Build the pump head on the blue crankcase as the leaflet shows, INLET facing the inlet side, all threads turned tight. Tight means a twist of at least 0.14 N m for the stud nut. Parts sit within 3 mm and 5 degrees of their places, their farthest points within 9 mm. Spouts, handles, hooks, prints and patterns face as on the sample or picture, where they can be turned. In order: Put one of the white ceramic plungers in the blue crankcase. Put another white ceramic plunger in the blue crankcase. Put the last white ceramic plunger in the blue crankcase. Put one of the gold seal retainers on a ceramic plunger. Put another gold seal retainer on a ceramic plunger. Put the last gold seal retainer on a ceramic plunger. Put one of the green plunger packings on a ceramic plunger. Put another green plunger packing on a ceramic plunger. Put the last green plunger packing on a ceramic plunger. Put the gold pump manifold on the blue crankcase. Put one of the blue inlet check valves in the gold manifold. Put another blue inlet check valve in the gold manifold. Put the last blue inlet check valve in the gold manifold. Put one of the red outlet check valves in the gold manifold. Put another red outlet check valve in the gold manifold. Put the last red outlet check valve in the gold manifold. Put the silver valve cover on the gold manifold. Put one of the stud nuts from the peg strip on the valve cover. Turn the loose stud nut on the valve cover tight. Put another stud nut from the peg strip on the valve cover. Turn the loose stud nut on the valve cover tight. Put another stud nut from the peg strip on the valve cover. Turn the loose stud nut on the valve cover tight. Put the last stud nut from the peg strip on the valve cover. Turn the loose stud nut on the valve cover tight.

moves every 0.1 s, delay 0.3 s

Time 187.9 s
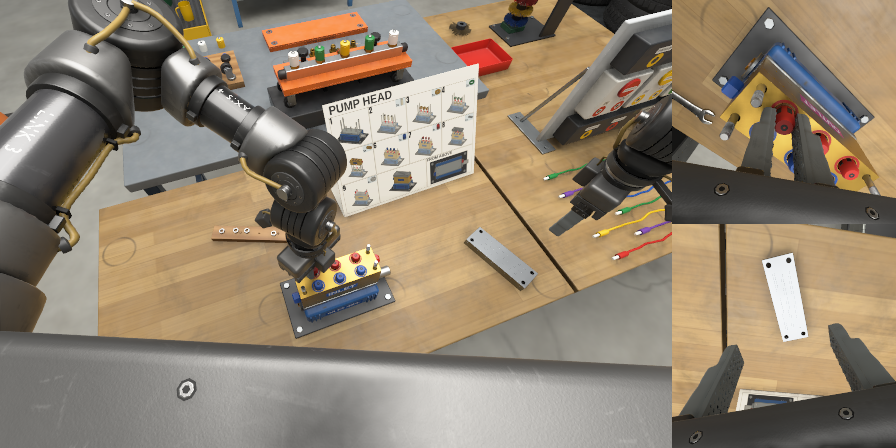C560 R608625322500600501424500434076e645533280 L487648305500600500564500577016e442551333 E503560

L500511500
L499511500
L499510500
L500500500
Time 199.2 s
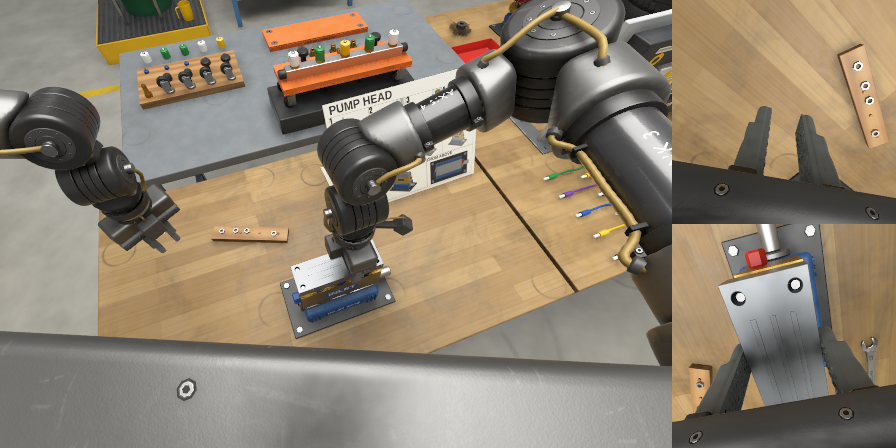C560 R505646307500600500535500406058e557549326 L413643317500600500564500577023e363544300 E503560

R500504500
R500504499
R500504499
R500504499
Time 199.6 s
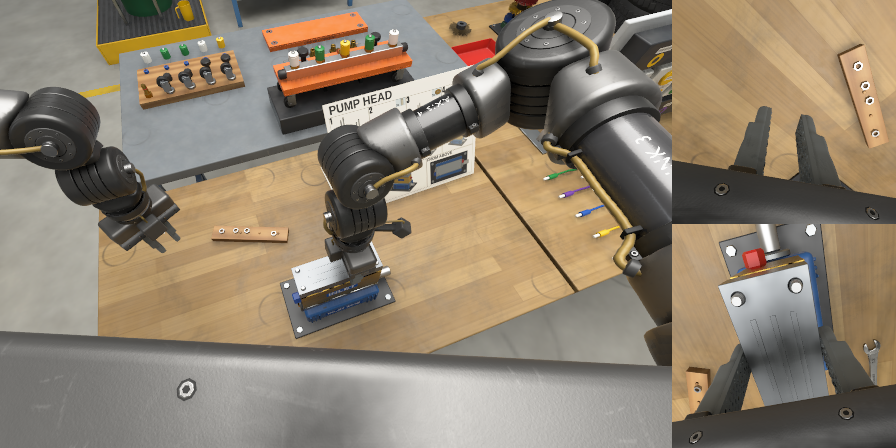C560 R505649307500600500535500406058e556551326 L413643317500600500564500577023e363544300 E503560

R500498500
hold
R500498500
hold
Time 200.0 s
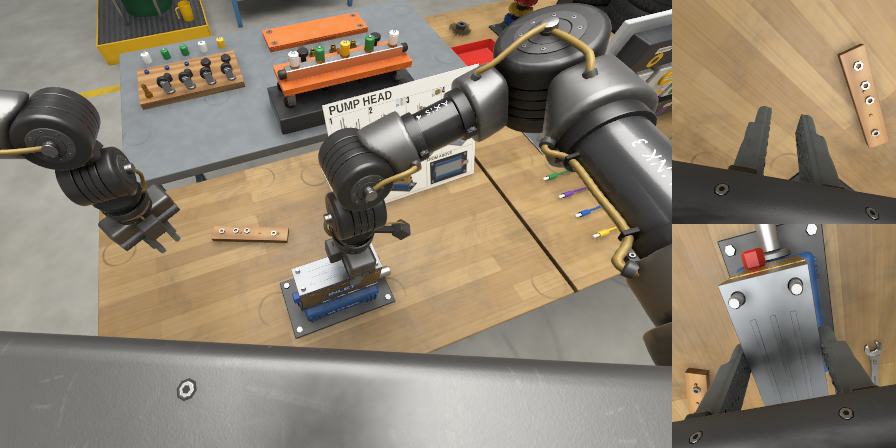C560 R505650308500600500535500406058e556553326 L413643317500600500564500577023e363544301 E503560

hold
hold
R500500499500500500510 L502501504
R500499500 L504504510500499500500
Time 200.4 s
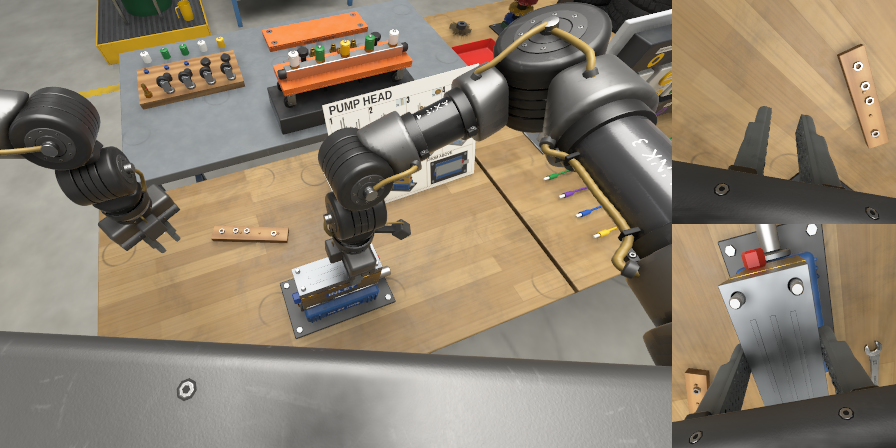C560 R505650307500600500535500406058e556552326 L413643317500600500564500577023e363544300 E503560

R500494500 L506512518
R500487500 L509520525500498500500
R501479500 L511530533500498500500
R504473500 L513535537500497500500
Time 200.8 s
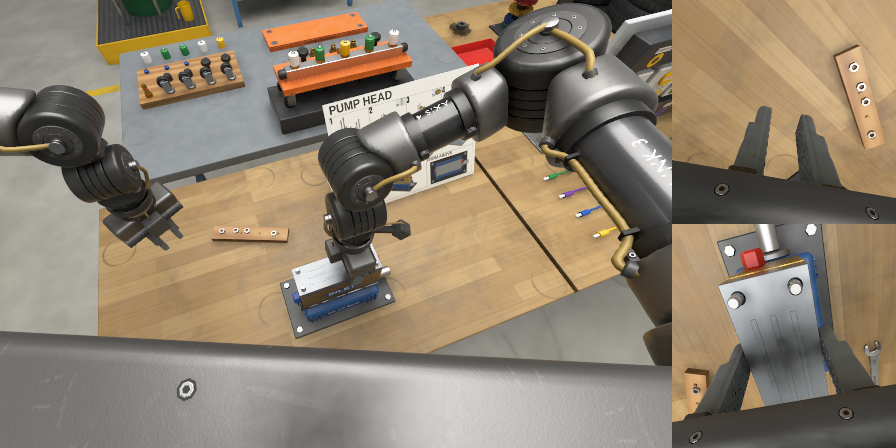C560 R505649307500600500535500406066e556553326 L414644320500600500564500577023e364545302 E503560

R514472501 L513536535501497500500
R527475502 L512535532501498500500
R542480503 L510532527501498500500e524519515
R555484503 L508528522
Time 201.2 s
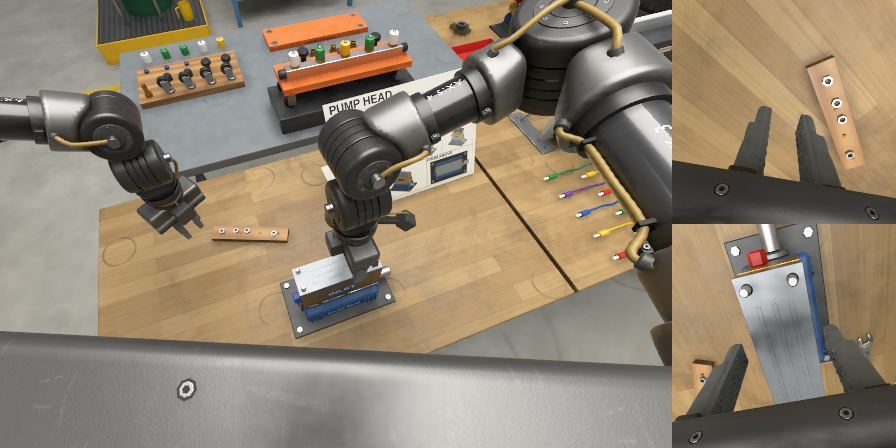C560 R506640307500600500535500406068e558546326 L419656333500600499561501579023e373552310 E503560

R562488504e564485491 L505521514
R564493504500500500500e568488486 L503515507
R563496504 L501507502
R563500503
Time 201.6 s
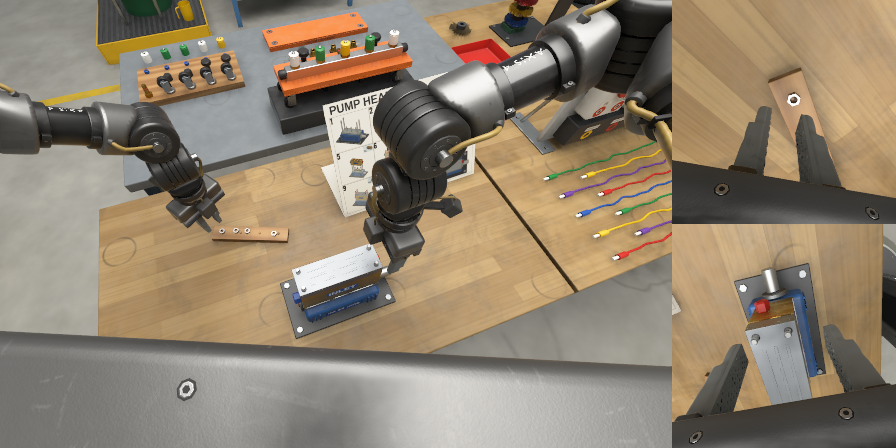C560 R525633309500600500535500406068e574539325 L422669344500600500559500581023e383560316 E503560

R562503504 L500500500
R562506504
R558510504
R552513504e547507466
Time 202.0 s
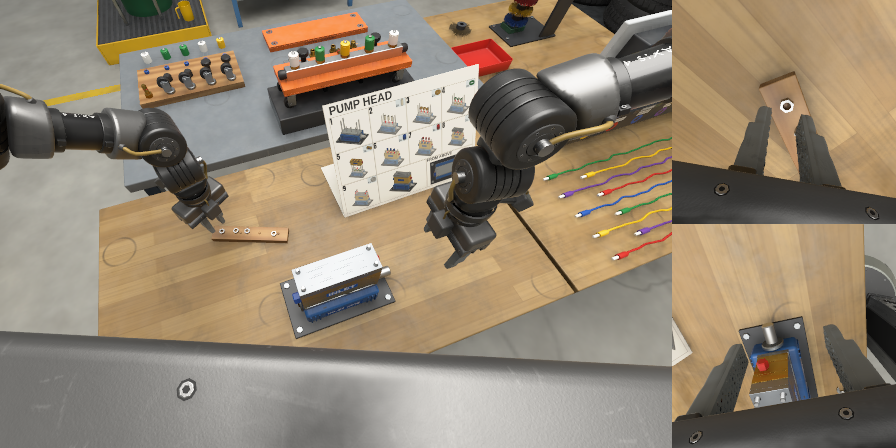C560 R550632311499600500535500406068e602536318 L423672345500600500559500581023e385563317 E503560

R542516503
R532517502
R519517501
R510515501
